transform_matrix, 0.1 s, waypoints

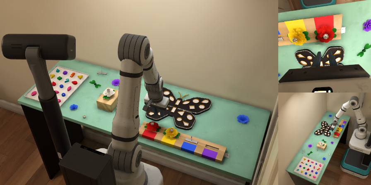R 468 40 81, 17 -1 -98, 3 100 -1, 24. Base. Camera -612 -449 1267, 66 36 -66, 44 -90 -5
matrix: -0.984 0.027 0.174 0.468 0.026 1.000 -0.012 0.040 -0.174 -0.007 -0.985 0.081; gripper: 0.024
base: 0.000 0.000 0.000

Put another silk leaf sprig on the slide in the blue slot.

matrix: -0.968 0.241 0.076 0.496 0.240 0.971 -0.022 0.138 -0.079 -0.003 -0.997 0.072
